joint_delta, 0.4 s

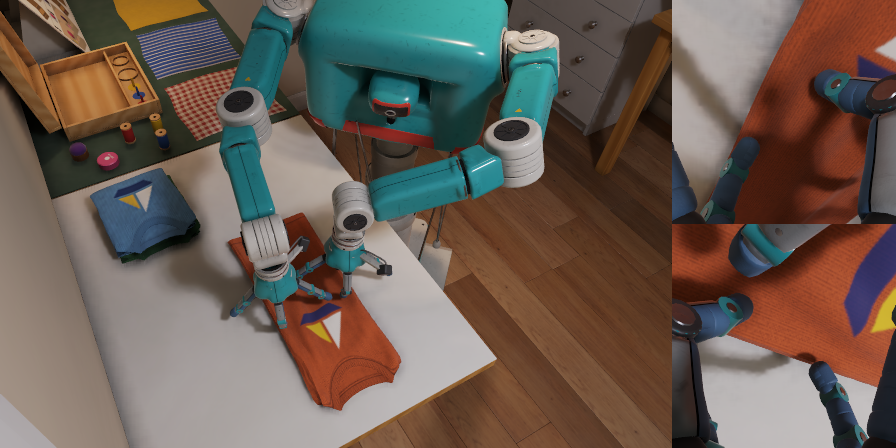R joints 87 14 -68 33 85 -87 8, 610 -87 36, -3 5 -100, 89 45 0, 54, tips 0 -33 123, 92 0 112, 0 34 123, -90 0 114. L joints 97 22 -92 72 -79 69 92, 511 4 34, 3 -8 -100, 90 43 0, 53, tips 0 33 123, 96 0 108, 0 -33 123, -96 0 108. Torso joints 369. Base. Camera 1150 187 982, -62 -19 -76, -30 96 0

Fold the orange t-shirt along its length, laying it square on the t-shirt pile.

R496494499492498504471501t500500500i503500497m500500500r496500496 L495494494494496493524501t500499500i501500500m500501500r500500500 B500500500
